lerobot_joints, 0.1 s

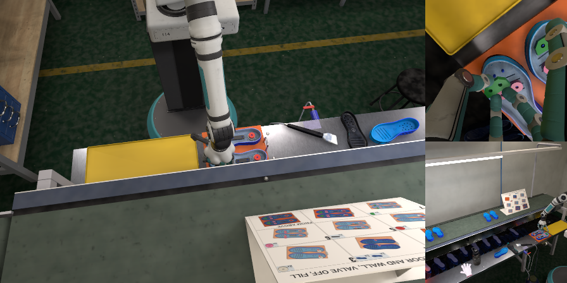R joints -9 50 101 0 28 -82, 581 82 60, 0 0 -100, -1 100 0, 19, tips 0 -19 146, 98 -32 141, 11 13 146, -10 13 146, -97 -31 141. Torso joints 764. Base. Camera 962 5 1035, -43 6 -90, 14 99 0
{"j1.pos": -8.8, "j2.pos": 50.0, "j3.pos": 101.1, "j4.pos": 0.1, "j5.pos": 28.5, "j6.pos": -81.9, "grip.pos": 12, "thumb_x.pos": 0.0, "thumb_y.pos": -19.1, "thumb_z.pos": 146.0, "index_x.pos": 98.0, "index_y.pos": -32.0, "index_z.pos": 140.5, "middle_x.pos": 10.7, "middle_y.pos": 13.1, "middle_z.pos": 146.0, "ring_x.pos": -10.0, "ring_y.pos": 13.4, "ring_z.pos": 145.8, "little_x.pos": -97.4, "little_y.pos": -31.3, "little_z.pos": 140.6, "t1.pos": 763.7, "forward.pos": 0.0, "left.pos": 0.0, "turn_left.pos": 0.0}

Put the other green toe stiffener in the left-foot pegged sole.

{"j1.pos": -8.8, "j2.pos": 50.4, "j3.pos": 101.9, "j4.pos": 0.0, "j5.pos": 27.4, "j6.pos": -81.9, "grip.pos": 3, "thumb_x.pos": 0.0, "thumb_y.pos": -14.9, "thumb_z.pos": 144.3, "index_x.pos": 97.9, "index_y.pos": -32.1, "index_z.pos": 140.6, "middle_x.pos": 10.7, "middle_y.pos": 10.4, "middle_z.pos": 144.9, "ring_x.pos": -9.5, "ring_y.pos": 10.9, "ring_z.pos": 144.8, "little_x.pos": -97.0, "little_y.pos": -31.2, "little_z.pos": 140.8, "t1.pos": 763.7, "forward.pos": 0.0, "left.pos": 0.0, "turn_left.pos": 0.0}
